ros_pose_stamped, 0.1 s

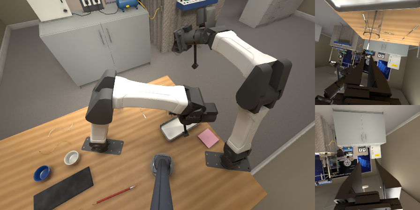R 540 -14 1068, 57 70 -43, -80 60 -8, 40. L 250 -32 961, 83 21 -51, -26 97 -3, 14. Camera -90 9 1453, 55 7 -83, 12 -99 0
right_pose: {position: {x: 0.5400, y: -0.0142, z: 1.0681}, orientation: {x: -0.397, y: 0.746, z: 0.208, w: 0.492}}
right_gripper: {position: 0.0400}
left_pose: {position: {x: 0.2501, y: -0.0323, z: 0.9610}, orientation: {x: -0.119, y: 0.862, z: 0.051, w: 0.490}}
left_gripper: {position: 0.0140}

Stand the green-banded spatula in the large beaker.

right_pose: {position: {x: 0.5398, y: -0.0140, z: 1.0681}, orientation: {x: -0.397, y: 0.746, z: 0.209, w: 0.492}}
left_pose: {position: {x: 0.2492, y: -0.0322, z: 0.9634}, orientation: {x: -0.119, y: 0.862, z: 0.051, w: 0.490}}
